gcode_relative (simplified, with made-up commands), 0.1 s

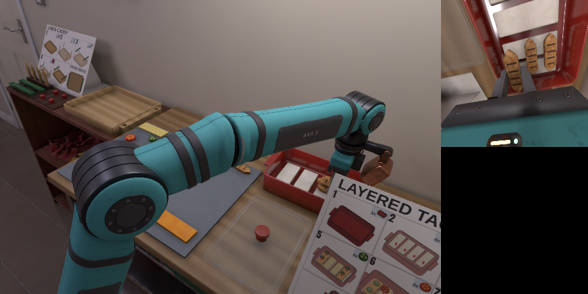R 820 -57 90, 0 0 -100, 93 37 0, 26. Camera 208 -360 620, 48 67 -57, 82 -56 3

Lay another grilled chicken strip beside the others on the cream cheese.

G91 G1 X0.0 Y0.0 Z-9.0 A0.0 B0.0 C0.0 S23.2
